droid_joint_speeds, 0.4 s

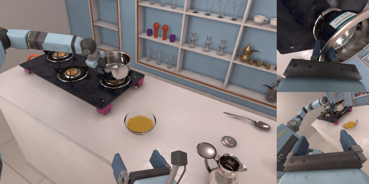R joints 45 13 -21 106 -74 77 -16, 533 -47 1210, -22 97 -7, 92 18 -34, 94. L joints 41 96 -45 108 -106 72 -31, 485 668 1038, 29 24 -93, 69 61 38, 17. Torso joints 289. Camera 472 -360 1662, 16 78 -61, 98 -20 0

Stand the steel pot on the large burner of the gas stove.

[0.00, 0.00, 0.00, 0.00, 0.00, 0.00, 0.00, 0.00, 0.00, -0.03, 0.01, -0.02, 0.01, 0.06, -0.03, 0.61, 0.000]
